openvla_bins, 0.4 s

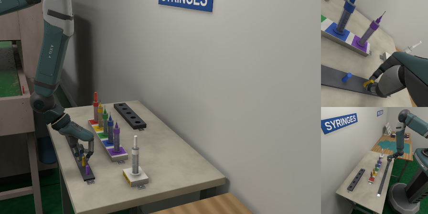R -262 172 1117, -3 94 35, 100 2 3, 0, tips 15 36 124, 16 58 126, 6 44 70. Base. Camera 597, 3 -94 -34

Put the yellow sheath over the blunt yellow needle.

130 77 122 129 119 125 1 128 128 128 128 128 128 128 128 128 128 128 128
